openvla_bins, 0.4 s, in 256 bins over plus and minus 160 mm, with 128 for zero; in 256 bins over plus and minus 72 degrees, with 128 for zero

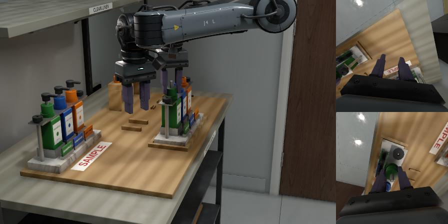R 10 -72 1361, 0 94 34, -98 7 -20, 32. L -82 -14 1154, 1 94 34, -82 20 -53, 37. Base. Camera 580, 0 -94 -34

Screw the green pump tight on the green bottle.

128 128 129 128 192 151 67 128 128 128 128 128 128 100 128 128 128
